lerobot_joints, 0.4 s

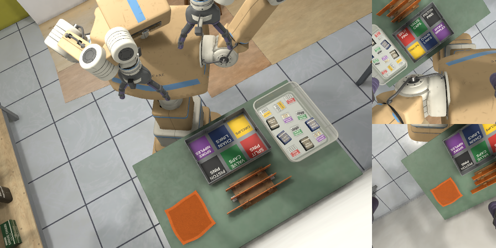R joints 154 -18 -124 50 68 109 -146, 254 46 618, 9 0 -100, 0 100 0, 126, tips 0 -74 146, 0 74 147. L joints 15 147 48 100 42 115 3, 114 232 692, 15 -1 -99, 0 -100 1, 126, tips 0 75 146, 0 -74 147. Torso joints 644. Base. Camera 658 330 1440, -36 -16 -92, -10 99 -13
{"right_j1.pos": 153.7, "right_j2.pos": -18.2, "right_j3.pos": -123.5, "right_j4.pos": 50.3, "right_j5.pos": 68.0, "right_j6.pos": 108.6, "right_j7.pos": -146.3, "right_grip.pos": 100, "right_thumb_x.pos": 0.0, "right_thumb_y.pos": -74.4, "right_thumb_z.pos": 146.1, "right_index_x.pos": 0.0, "right_index_y.pos": 73.6, "right_index_z.pos": 146.7, "left_j1.pos": 15.0, "left_j2.pos": 147.0, "left_j3.pos": 47.8, "left_j4.pos": 100.2, "left_j5.pos": 42.1, "left_j6.pos": 114.9, "left_j7.pos": 3.3, "left_grip.pos": 100, "left_thumb_x.pos": 0.0, "left_thumb_y.pos": 74.6, "left_thumb_z.pos": 146.0, "left_index_x.pos": 0.0, "left_index_y.pos": -74.1, "left_index_z.pos": 146.5, "t1.pos": 644.3, "forward.pos": 0.0, "left.pos": 0.0, "turn_left.pos": 0.0}

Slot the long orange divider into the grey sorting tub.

{"right_j1.pos": 153.6, "right_j2.pos": -18.3, "right_j3.pos": -123.5, "right_j4.pos": 50.2, "right_j5.pos": 67.9, "right_j6.pos": 108.6, "right_j7.pos": -146.4, "right_grip.pos": 100, "right_thumb_x.pos": 0.0, "right_thumb_y.pos": -74.4, "right_thumb_z.pos": 146.1, "right_index_x.pos": 0.0, "right_index_y.pos": 73.6, "right_index_z.pos": 146.8, "left_j1.pos": 15.4, "left_j2.pos": 145.9, "left_j3.pos": 47.0, "left_j4.pos": 100.5, "left_j5.pos": 41.8, "left_j6.pos": 114.3, "left_j7.pos": 4.2, "left_grip.pos": 100, "left_thumb_x.pos": 0.0, "left_thumb_y.pos": 74.6, "left_thumb_z.pos": 146.0, "left_index_x.pos": 0.0, "left_index_y.pos": -74.1, "left_index_z.pos": 146.5, "t1.pos": 644.3, "forward.pos": 0.0, "left.pos": 0.1, "turn_left.pos": 0.0}
